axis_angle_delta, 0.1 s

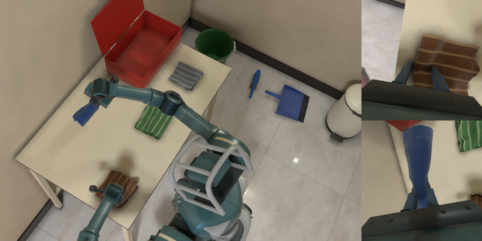R 645 -149 252, 32 -14 -94, -95 -3 -32, 20. L 403 134 16, 19 -5 -98, 0 -100 5, 50. Base. Camera -18 490 1758, 18 -44 -88, -86 -50 7

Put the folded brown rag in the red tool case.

right position: 0.0 0.0 0.1; rotation: -0.62 -0.71 -0.33 0.1; gripper: 1.1
left position: 0.0 0.0 -0.4
